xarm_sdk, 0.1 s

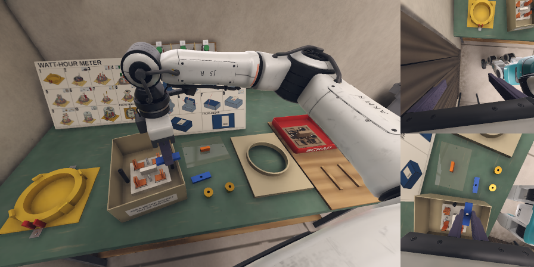R 429 -30 137, -1 -1 -100, -100 0 1, 21. L 139 506 413, 0 0 -100, 0 -100 0, 128. Base. Head -20 44. Camera 147 -28 489, 68 -25 -69, -34 -94 0
right.set_servo_cartesian([429.2, -29.6, 136.8, 179.7, -0.5, -89.8])
right.set_gripper_position(140)
left.set_servo_cartesian([138.7, 506.5, 412.8, -179.9, 0.1, 0.0])
left.set_gripper_position(850)
base.move(0.0, 0.0, 0.0)
head.move(-20.1, 44.0)

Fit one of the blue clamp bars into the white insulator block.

right.set_servo_cartesian([438.4, 19.1, 122.8, 180.1, -0.1, -89.7])
right.set_gripper_position(0)
left.set_servo_cartesian([138.5, 506.5, 412.6, -180.0, 0.0, 0.0])
